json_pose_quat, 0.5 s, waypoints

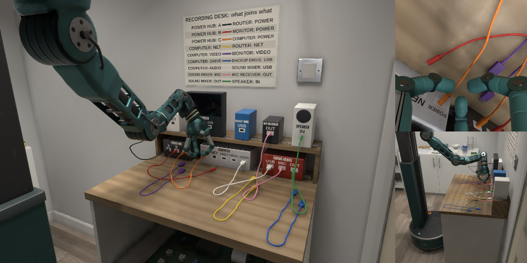R 606 -8 63, 3 0 -100, -18 98 -1, 20, tips 0 -18 137, 16 9 136, -16 9 136. Base. Camera -258 -480 430, 85 46 -26, 47 -88 -2
{"arm": {"position": [0.606, -0.008, 0.063], "rotation": [0.016, -0.089, 0.996, -0.004], "gripper": 0.020, "thumb": [0.000, -0.018, 0.137], "index": [0.016, 0.009, 0.136], "middle": [-0.016, 0.009, 0.136]}, "base": [0.000, 0.000, 0.000]}

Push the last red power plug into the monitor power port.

{"arm": {"position": [0.613, -0.043, 0.060], "rotation": [0.003, -0.049, 0.999, 0.000], "thumb": [0.000, -0.018, 0.136], "index": [0.016, 0.009, 0.137], "middle": [-0.017, 0.009, 0.136]}}
